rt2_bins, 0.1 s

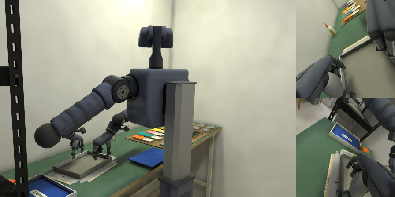R 262 176 75, 1 9 -100, 1 100 9, 39, tips 15 9 122, 15 83 119, 6 43 74, -10 40 66, -22 39 59. L 415 233 65, 1 0 -100, -51 86 -1, 47, tips 15 -4 125, 15 -89 126, 6 -44 73, -10 -40 66, -21 -39 59. Base. Camera -765 835 583, 71 -69 -15, -69 -72 3

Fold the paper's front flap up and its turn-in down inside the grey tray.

0 123 126 116 129 127 129 185 128 134 128 128 122 128 128 128 126 128 128 126 128 128 126 127 128 117 128 128 128 114 128 128 128 128 128 128 128 128 128 128 128 128 128 128 128 128 128 128
